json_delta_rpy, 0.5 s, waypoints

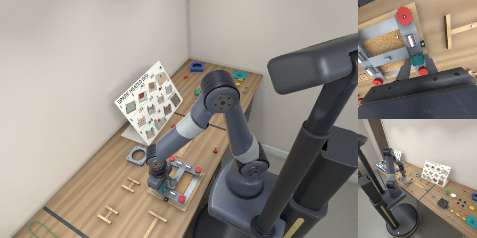R 355 197 885, 0 0 -100, 0 100 0, 38. Base. Camera 13 554 1753, 39 -60 -70, -87 -49 -6

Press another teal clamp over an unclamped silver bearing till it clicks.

{"arm": {"position": {"x": 19.7, "y": -29.7, "z": 29.0}, "rotation": {"roll": -0.1, "pitch": 0.0, "yaw": 1.4}, "grip": 0.39}}
